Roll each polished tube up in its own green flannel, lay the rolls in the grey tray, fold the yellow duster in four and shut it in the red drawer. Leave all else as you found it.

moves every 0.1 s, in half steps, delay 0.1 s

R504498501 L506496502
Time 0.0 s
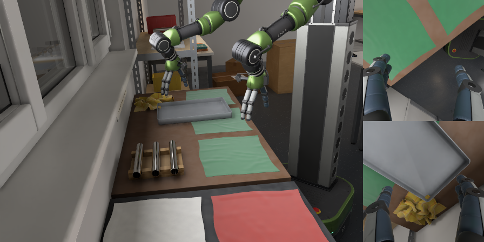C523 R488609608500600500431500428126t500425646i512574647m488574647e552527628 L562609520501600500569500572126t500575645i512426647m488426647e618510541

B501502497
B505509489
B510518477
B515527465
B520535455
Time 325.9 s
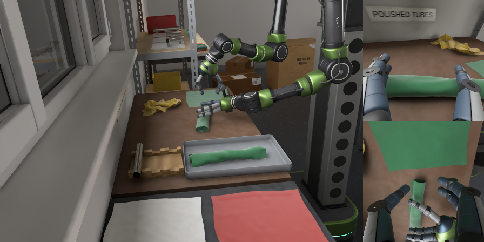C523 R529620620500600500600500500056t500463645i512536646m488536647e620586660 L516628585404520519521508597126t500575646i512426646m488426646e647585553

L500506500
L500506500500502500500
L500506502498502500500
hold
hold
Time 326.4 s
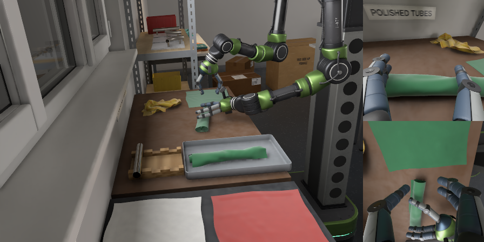C523 R529620620500600500600500500056t500463645i512536646m488536647e620586660 L516630585404520520522508597126t500575646i512426646m488426646e646585553

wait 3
L502500500
L502502500
L502504500
L500506500
L500506500
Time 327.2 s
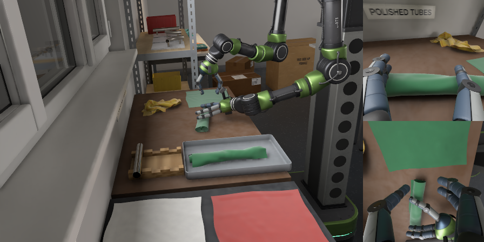C523 R529620620500600500600500500056t500463645i512536646m488536647e620586660 L516631585404521520522509597126t500575646i512426646m488426646e645585553

L502506500
L502506500
hold
L502506500
L502506500
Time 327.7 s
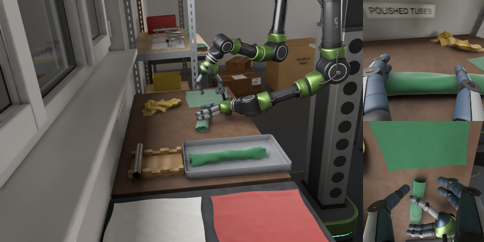C523 R530620620500600500600500500056t500463645i512536646m488536647e620586660 L516632585404520520522508597126t500575646i512426646m488426646e645585553

L502498500
hold
hold
hold
hold
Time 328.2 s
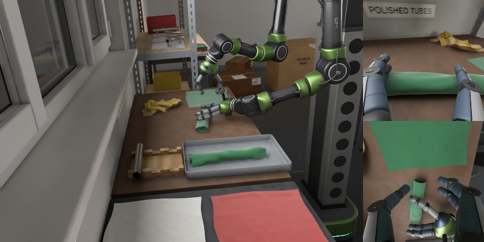C523 R529620620500600500600500500056t500463645i512536646m488536647e620586660 L516632585404521520522508597126t500575646i512426646m488426646e645585553

hold
L500500500
L494502502t500501499
L486504504
L482504505
L478504505
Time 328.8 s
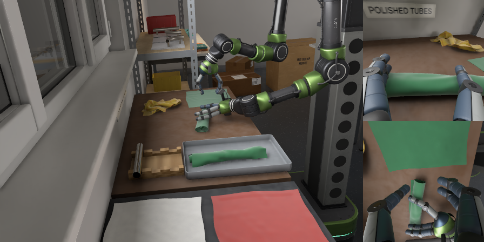C523 R530620620500600500600500500056t500463645i512536646m488536647e620586660 L514632585404520520522508597126t500576645i512426646m488426646e643586553

L478502505
L478502505
L478502505
L478500505t500499500
L478500507t500499501
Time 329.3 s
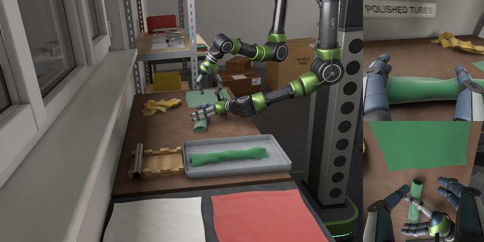C523 R529620620500600500600500500056t500463645i512536646m488536647e620586660 L509632586404521520522508597126t500575645i512426646m488426646e639586553

L478500507
L478502505
L478502505
L478502505
L478502505
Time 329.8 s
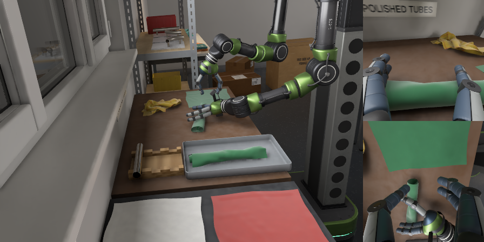C523 R529620620500600500600500500056t500463645i512536646m488536647e620586660 L505633587404521520522508597126t500575646i512426646m488426646e634586553

L478502505
L478502505
L478500505t500501500
L478502505
L478502505
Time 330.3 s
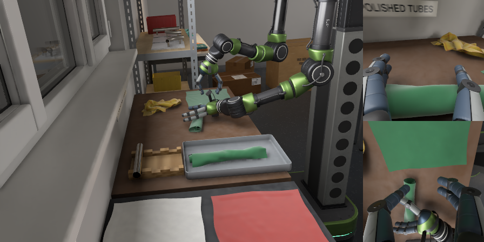C523 R530620620500600500600500500056t500463645i512536646m488536647e620586660 L500633588404521520522508597126t500576646i512426646m488426646e629586554

L478502505
L478502505
L478500505
L478500505
L478500505t500499499
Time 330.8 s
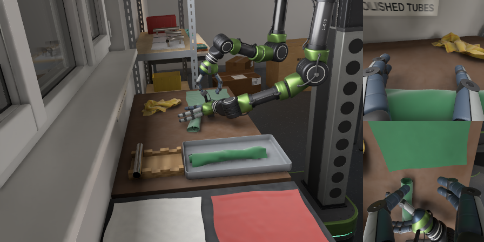C523 R529620620500600500600500500056t500463645i512536646m488536647e620586660 L496634589404521520522509597126t500576646i512426646m488426646e624586554

hold
hold
Lt500501500
hold
hold
hold
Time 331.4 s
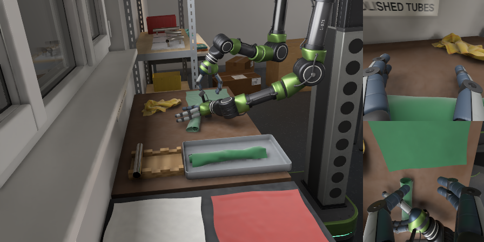C523 R530620620500600500600500500056t500463645i512536646m488536647e620586660 L494634589404520520522509597126t500576645i512426646m488426646e622586554

L502496500
L502492500
L502486500
L502482500
L502476500
L502470500
L506466498502500498500
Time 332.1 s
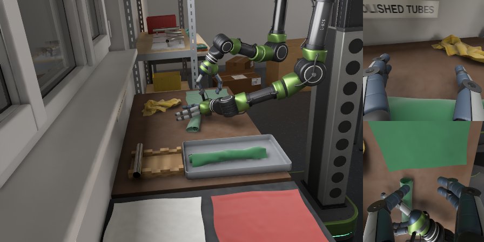C523 R529620620500600500600500500056t500463645i512536646m488536647e620586660 L494631589404521520522509597126t500576645i512426646m488426646e624586554

L512466492502498494500t500495500i500505500m500505500
L529464481502492488500t500488500i500513500m500513500
L545460469503486482500t500488500i500512500m500513500
L565456456505480474500t500489500i500512500m500512500
L582454447507476468500t500489500i500512500m500512500
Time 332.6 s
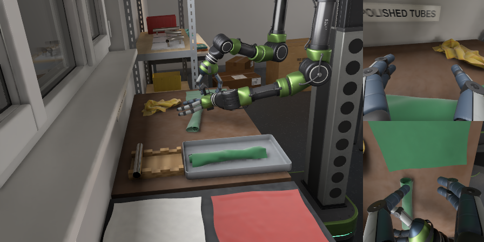C523 R529620620500600500600500500056t500463645i512536646m488536647e620586660 L498625586405527516519506598109t500564646i512438647m488439647e633586553

L592454441509474464500t500489500i500512500m500512500
L594454437509472460500t500489500i500512500m500512500
L592458437509470460500t500489500i500512500m500512500
L586462441511470460500t500489500i500512500m500512500
L578470447513470460500t500489500i500512500m500512500
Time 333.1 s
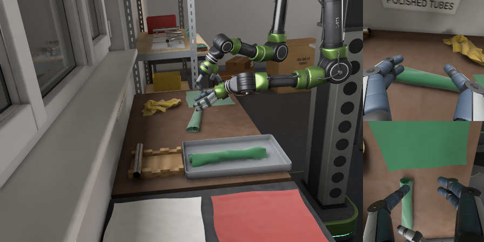C523 R530620620500600500600500500056t500463645i512536646m488536647e620586660 L515617574413549503502498600075t500548646i512456647m488456647e651584553

L568476454517470463500t500489500i500512500m500512500
L557482460519470463500t500488500i500512500m500512500
L551488464521470465500t500488500i500512500m500512500
L547492466521470465500t500488500i500510500m500506500
L547494468523470465500t500494500i500505500m500505500
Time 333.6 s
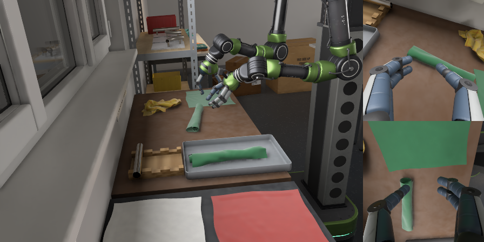C523 R529620620500600500600500500056t500463645i512536646m488536647e620586660 L527613565429570494481488597041t500531646i512473647m488473647e657583554

L545494467523470465500t500494500i500504500m500504500
L545494467523470465500t500493498i500505499m500506499
L543494467523470465500t500497500i500502500m500502500
L543494467521470465500
L543494467521470465500
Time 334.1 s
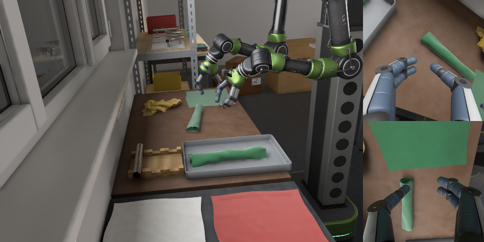C523 R529620620500600500600500500056t500463645i512536646m488536647e620586660 L536613559448585494458481589026t500522645i512479646m488479646e657583557

L543496467521468465500t500501500i500499500
L543498471519466467500
L541502475517464469500
L539504479515462472500
L537508483511458474500
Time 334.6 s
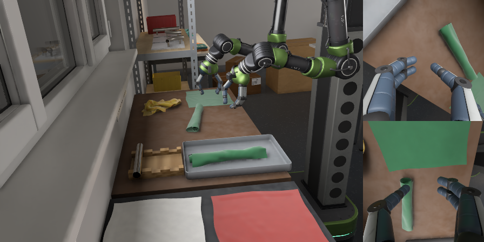C523 R529620620500600500600500500056t500463645i512536646m488536647e620586660 L545613553470595497436482574028t500523645i512478647m488478647e655583558

L537510485509456474500
L534512487509456474500
L534512487509456476500
L534512489507456476500
L532512489507460478500
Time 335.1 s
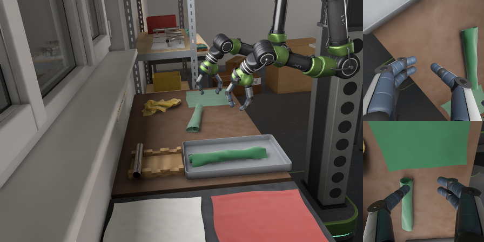C523 R529620620500600500600500500056t500463645i512536646m488536647e620586660 L552615550487599498415490551028t500523645i512478647m488478647e656583558

L528510491505464480500
L522508493505472484500
L516504495502480488500
L510502496
L506500498500494496500
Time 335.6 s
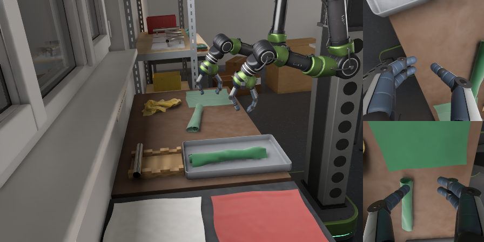C523 R529620620500600500600500500056t500463645i512536646m488536647e620586660 L556617549499600500405499532028t500523645i512478647m488478647e656583558

hold
hold
hold
R498500494t500497500i500503500m500503500
R494500488500502500500
R485500473500504500500t500497500
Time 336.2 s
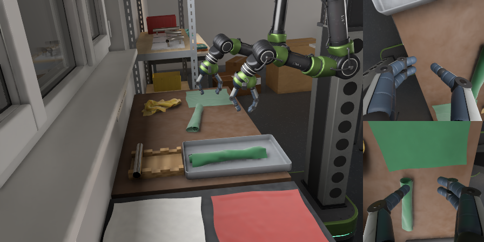C523 R529620620500600500600500500058t500462645i512537646m488537647e620586660 L557617548500600500405500531028t500523645i512478647m488478647e656583558

R477500461500508500500
R470502449500510500500
R462500439500512500500
R460502433500512500500
R458502431500512502500
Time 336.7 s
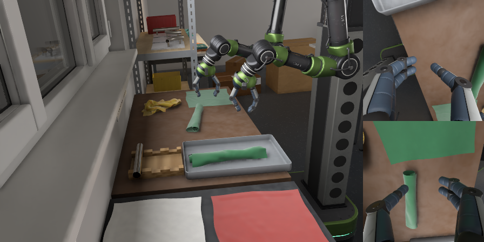C523 R524621611501600500600499494061t500460645i512539646m488539646e611584653 L557617548500600500405500531028t500523645i512478647m488478647e656583558

R458502429500512502500
R458502429500514502500
R458500429500514500500
R458500431500514500500
R462500435500512500500
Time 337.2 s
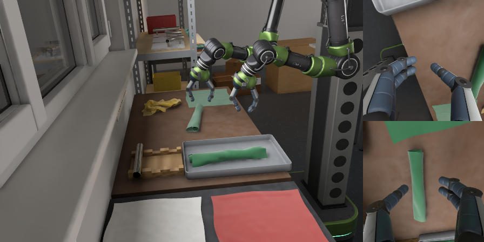C523 R515621597500600500599500485061t500460645i512539646m488539646e600580643 L557617548500600500405500531028t500523645i512478647m488478647e656583558

R466500443500510502500
R473500455
R481500467500506502500
hold
hold
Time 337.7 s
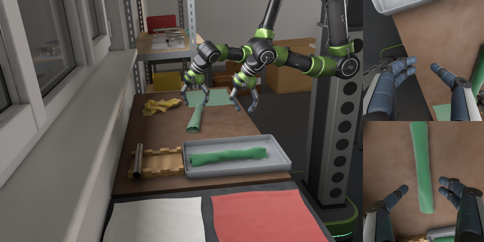C523 R509622587500600501598500480061t500460645i512539646m488539646e594576637 L557617548500600500405500531028t500523645i512478647m488478647e656583558

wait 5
R502498502
hold
hold
R502502502t500503500i500498500m500498500
R502506502498498500500t500507500i500495500m500494500
R502514500t500503500i500497500m500497500
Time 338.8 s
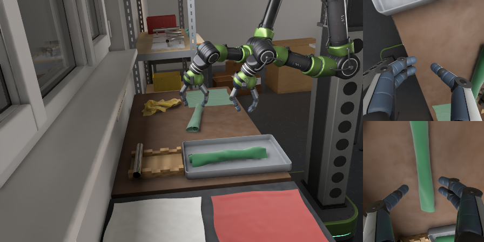C523 R509622587500600500598500479058t500463645i512537646m488537647e593576636 L557617548500600500405500531028t500523645i512478647m488478647e656583558

R504522500500496500500t500499500i500499500m500500501
R506530498500496500500i500501500m500502500
R506536498500494500500t500498500
R506538498i500501500
R504538498
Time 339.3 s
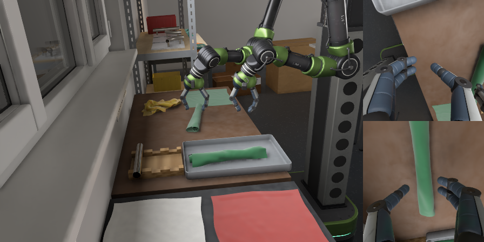C523 R509628586500600500598500482057t500462645i512536646m488537647e594576637 L557617548500600500405500531028t500523645i512478647m488478647e656583558

R504536498498498500500
R502532500
R504530500
R502524502
R502520502
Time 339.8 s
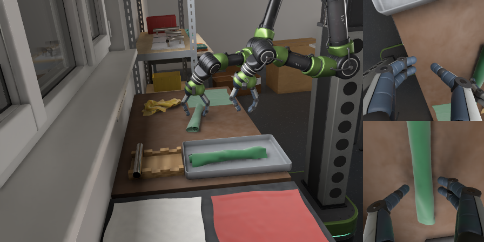C523 R510634586500600500599500483058t500462645i512536646m488537647e594576637 L557617548500600500405500531028t500523645i512478647m488478647e656583558

R502512502
hold
R502502500
hold
hold
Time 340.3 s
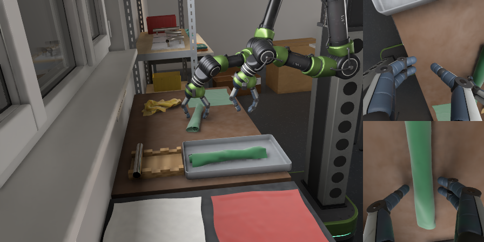C523 R510636586500600499599500483058t500462645i512536646m488537647e594576637 L557617548500600500405500531028t500523645i512478647m488478647e656583558

hold
Rt500504500i500496500m500496500
Rt500505500i500495500m500495500
Rt500505500m500495500
Rt500505500i500495500m500495500
Rt500505500i500495500m500495500
Rt500505500i500495500m500495500
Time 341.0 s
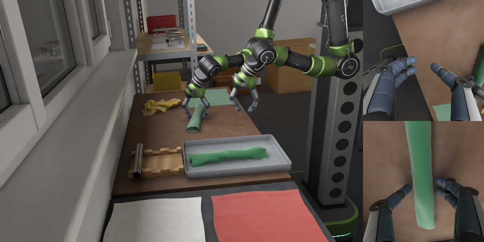C523 R510636586500600499599500483046t500468645i512531647m488531647e594576637 L557617548500600500405500531028t500523645i512478647m488478647e656583558

Rt500505500i500495500m500495500
Rt500505500i500495500m500495500
Rt500505500i500495500m500495500
Rt500505500i500495500m500495500
Rt500505500i500495500m500495500
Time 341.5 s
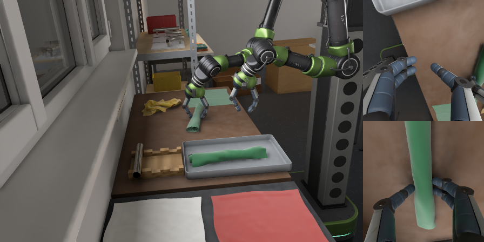C523 R510636586500600499599500483032t500476645i512524647m488524647e594576637 L557617548500600500405500531028t500523645i512478647m488478647e656583558

Rt500505500i500495500m500495500
Rt500505500i500495500m500495500
Rt500506500i500494500m500494500
Rt500501499m500493499
Rt500501499i500497499m500492499
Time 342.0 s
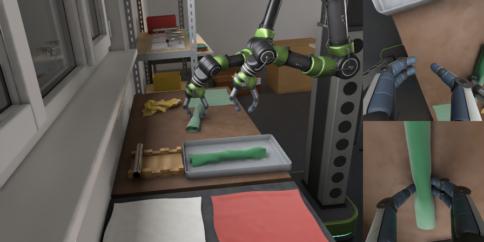C523 R510636586500600499599500483027t500478647i512522648m488522648e594576637 L557617548500600500405500531028t500523645i512478647m488478647e656583558

Rt500507498i500495498m500494498
R500500502t500513496i500491497m500491497
Rt500518494i500488496m500488495
Rt500518493i500486495m500486495
Rt500518494
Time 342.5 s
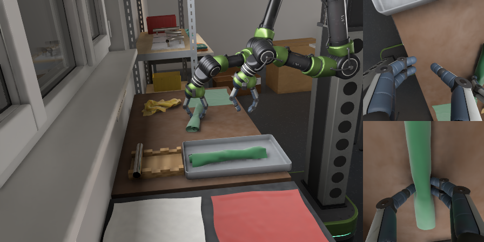C523 R510636586500600499599500483026t500478646i512521647m488521647e594576637 L557617548500600500405500531028t500523645i512478647m488478647e656583558

R502500502m500486495
hold
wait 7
R502496502
R502492502
R502484502
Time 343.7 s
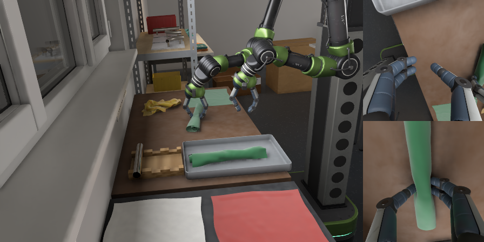C523 R510636586500600499599500483025t500479646i512521647m488521648e594576637 L557617548500600500405500531028t500523645i512478647m488478647e656583558

R502478502
R502470500
R502464500
R502462502
R504460506500502500500
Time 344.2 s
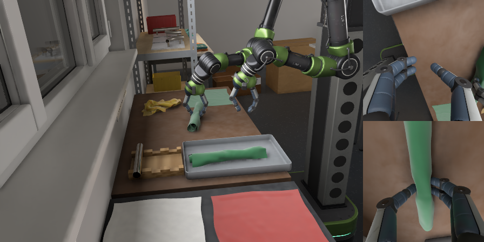C523 R510632586500600499599500483025t500479646i512521647m488521648e595576637 L557617548500600500405500531028t500523645i512478647m488478647e656583558

R506464512500508500500
R509468522498516498500
R513472536498526498500
R516478549496534498500
R522482559496542498500
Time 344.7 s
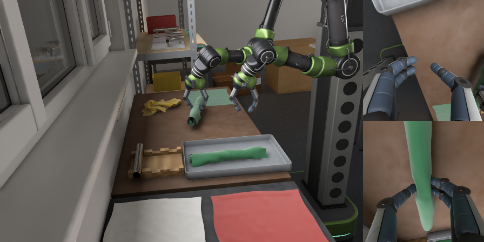C523 R511626589501600498597499474025t500479646i512521647m488521648e596577639 L557617548500600500405500531028t500523645i512478647m488478647e656583558

R524486563494546498500
R524486567494550498500
R524488567494550498500
R524486567494550496500
R526488569494550496500
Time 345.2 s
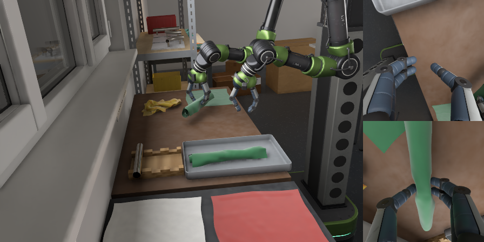C523 R515623601501600494584496446025t500479646i512521647m488521647e600580645 L557617548500600500405500531028t500523645i512478647m488478647e656583558

R526488569494550496500
R526490569496550496500
R526490569496550496500
R528492571496550494500
R530496573496550494500
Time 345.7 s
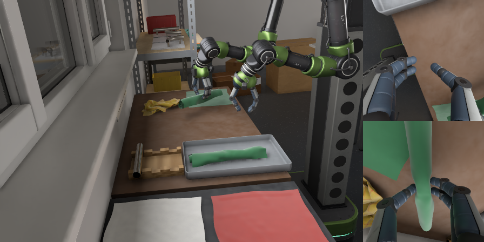C523 R520622614501599490561491421025t500479646i512521647m488521647e603582650 L557617548500600500405500531028t500523645i512478647m488478647e656583558

R530498573496548494500
R530498575496548494500
R530498575496550492500
R530498575494550492500
R528500573494550492500
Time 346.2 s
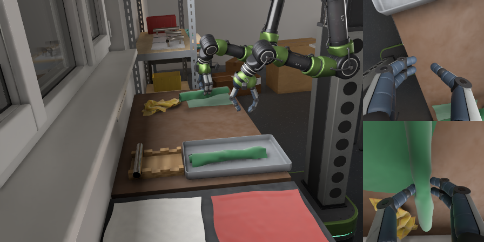C523 R525621629501599486532487406025t500479646i512521647m488521647e607584655 L557617548500600500405500531028t500523645i512478647m488478647e656583558

R526500569496546494500
R524500561496540494500
R519500545498528496500
R511500528
R506500514500508498500
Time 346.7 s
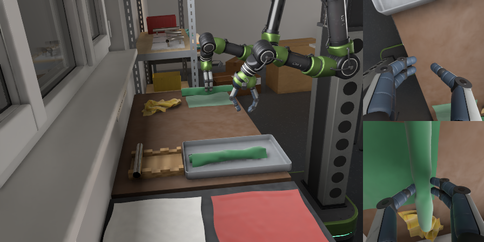C523 R529622640501599483505483402025t500479646i512521647m488521647e610585658 L557617548500600500405500531028t500523645i512478647m488478647e656583558

hold
hold
hold
hold
hold
hold
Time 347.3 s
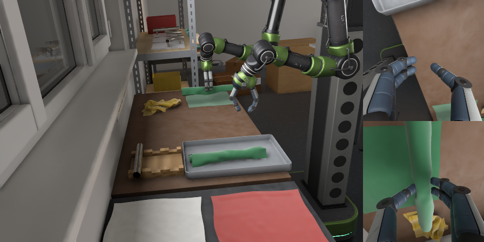C523 R530622641501599483503483402025t500479646i512521647m488521647e610585658 L557617548500600500405500531028t500523645i512478647m488478647e656583558

hold
B500502500
B500504500
B500505500
B500506500
B500508500
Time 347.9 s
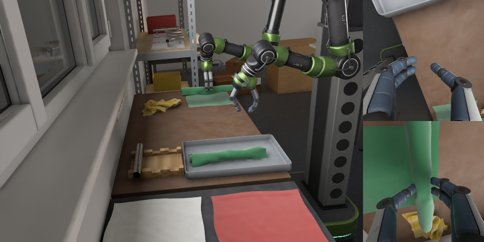C523 R530622639501599483503483402025t500479646i512521647m488521647e610585656 L557617546500600500405500531028t500523645i512478647m488478647e656583556

B500509500
B500510500
B500510500
B500511500
B501510500
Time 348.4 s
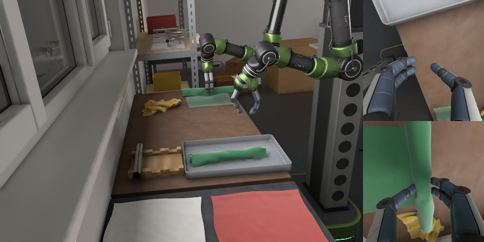C523 R530622634501599483503483402025t500479646i512521647m488521647e610585651 L557617541500600500405500531028t500523645i512478647m488478647e656583551

B501510500
B500510500
B500510500
B500508500
B500506500
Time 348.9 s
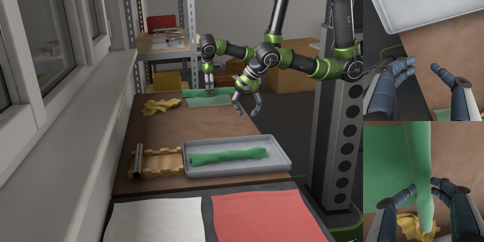C523 R530622629501599483503483401025t500479646i512521647m488521647e610585646 L557617536500600500405500531028t500523645i512478647m488478647e656583546

B500505500
B500504500
hold
B500501500
B500502500
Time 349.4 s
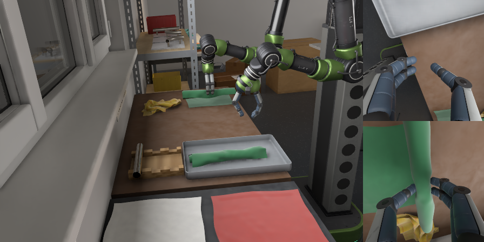C523 R530622627501599483503483401025t500479646i512521647m488521647e610585644 L557617534500600500405500531028t500523645i512478647m488478647e656583544

B500503500
B500504500
B500506500
B500508500
B500509500
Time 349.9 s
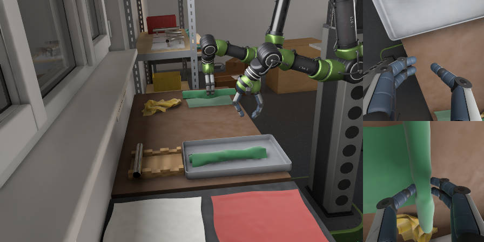C523 R530622625501599483503483402025t500479646i512521647m488521647e610585642 L557617532500600500405500531028t500523645i512478647m488478647e656583541

B501509500
B501510500
B500510500
B500511500
B500510500
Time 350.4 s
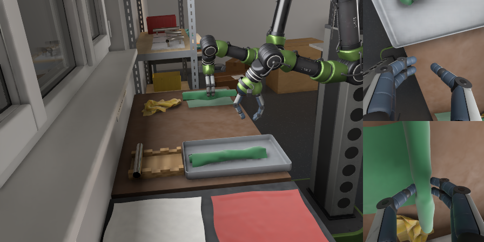C523 R530622619501599483503483402025t500479646i512521647m488521647e610585637 L557617526500600500405500531028t500523645i512478647m488478647e656583536

B500510500
B500509500
B500508500
B500507500
B500506500
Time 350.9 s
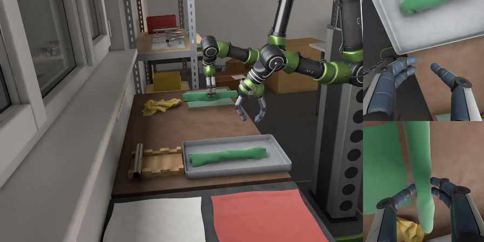C523 R530622615501599483503483401025t500479646i512521647m488521647e610585632 L557617522500600500405500531028t500523645i512478647m488478647e657583532

hold
B500502500
hold
B500502500
B500503500
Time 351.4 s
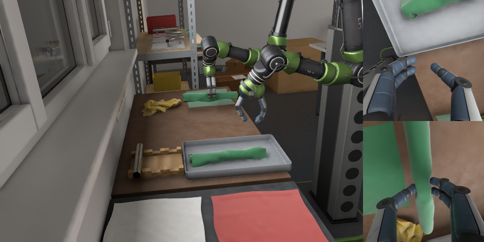C523 R530622614501599483503483402025t500479646i512521647m488521647e610585631 L557617521500600500405500531028t500523645i512478647m488478647e657583530

B500504500
B500506500
B500508500
B500509500
B501509500
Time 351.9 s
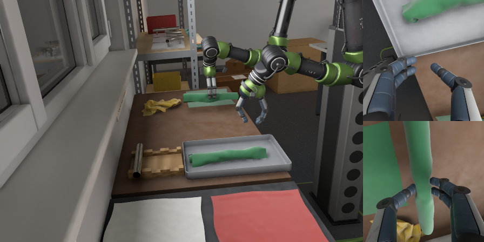C523 R530622610501599483503483402025t500479646i512521647m488521647e610585627 L558617517500600500405500531028t500523645i512478647m488478647e657583527

B501510500
B500511500
B500511500
B500510500
B500509500
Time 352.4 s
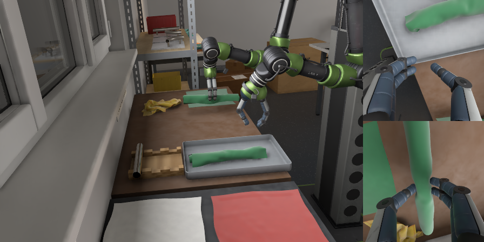C523 R530622605501599483503483401025t500479646i512521647m488521647e610585622 L557617512500600500405500531028t500523645i512478647m488478647e657583521

B500509500
B500508500
B500507500
B500505500
B500504500
